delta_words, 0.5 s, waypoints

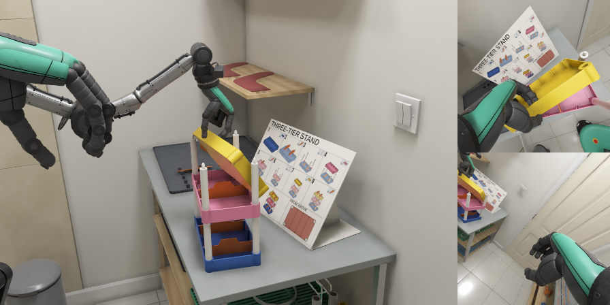R -174 147 432, 14 99 8, 87 -16 47, 29, tips 15 25 124, 21 69 125, 4 69 125, -12 70 122, -28 72 109. L -61 370 1147, -39 90 -17, -82 -43 -39, 24, tips 15 -27 124, 23 -66 126, 6 -67 125, -10 -40 66, -22 -39 59. Base. Camera 694, -1 34 94, 100 4 0

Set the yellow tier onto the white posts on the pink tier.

R right 0 tipaway 0 open 1t500500500i500500500m500500500r500500500l500500500 L right 0 close 18t500491500i500511500m500510500r500500500l500500500
